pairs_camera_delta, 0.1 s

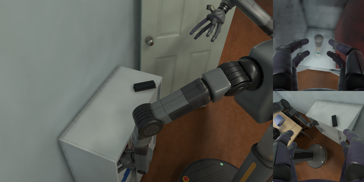R 386 -325 1298, -62 78 6, -29 -30 91, 151, tips 22 -87 176, 22 87 176, -22 87 176, -22 -87 176. L -145 441 1393, -73 32 60, 30 -64 70, 60, tips 22 40 176, 22 -40 175, -22 -39 176, -22 39 175. Camera 1883, 0 -74 -68

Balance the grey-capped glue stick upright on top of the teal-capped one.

L: position x=+10 y=-4 z=-8 grip=-1 thumb thumb_x=+0 thumb_y=+0 thumb_z=+0 index index_x=+0 index_y=+0 index_z=+0 middle middle_x=+0 middle_y=+0 middle_z=+0 ring ring_x=+0 ring_y=+0 ring_z=+0
